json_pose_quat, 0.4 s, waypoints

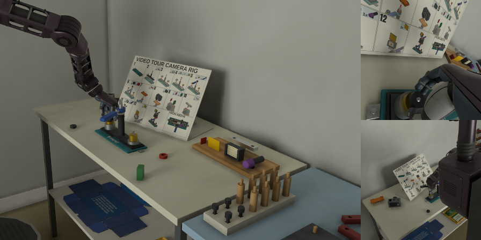R 535 -217 66, 0 -1 -100, 78 -63 0, 31, tips 12 17 104, 20 61 105, 5 61 105, -8 34 53, -18 33 47. Base. Camera -222 -1622 636, 59 73 -34, 79 -62 3
{"arm": {"position": [0.535, -0.217, 0.066], "rotation": [0.004, 0.902, 0.431, -0.004], "gripper": 0.031, "thumb": [0.012, 0.017, 0.104], "index": [0.020, 0.061, 0.105], "middle": [0.005, 0.061, 0.105], "ring": [-0.008, 0.034, 0.053], "little": [-0.018, 0.033, 0.047]}, "base": [0.000, 0.000, 0.000]}

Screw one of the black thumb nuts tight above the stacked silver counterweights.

{"arm": {"position": [0.534, -0.217, 0.066], "rotation": [0.001, 0.694, 0.720, -0.002], "gripper": 0.030, "thumb": [0.012, 0.020, 0.104], "index": [0.020, 0.058, 0.105], "middle": [0.005, 0.059, 0.105], "ring": [-0.008, 0.034, 0.055], "little": [-0.018, 0.033, 0.049]}}
